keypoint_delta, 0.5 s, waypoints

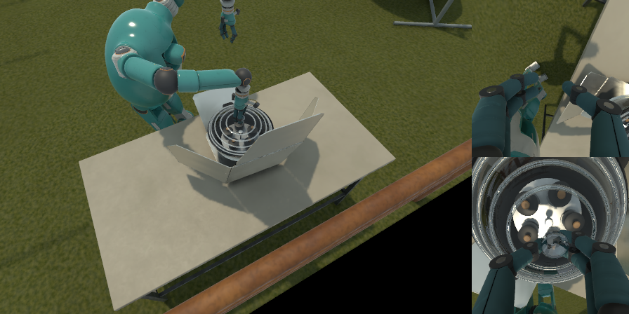R 21 945 793, -2 100 -7, -42 -7 -91, 12, tips 0 -13 144, 12 18 146, -12 14 145. L -42 862 1293, 0 100 1, 68 1 -74, 33, tips 0 26 145, 12 -24 146, -12 -25 147. Base. Camera 1185, 0 85 52, 100 0 0

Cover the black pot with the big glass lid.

R500498500514503530486498469t500480501i500520501m500520501 L499499501504501496497501502t500501500i500500500m500501500 B500500500
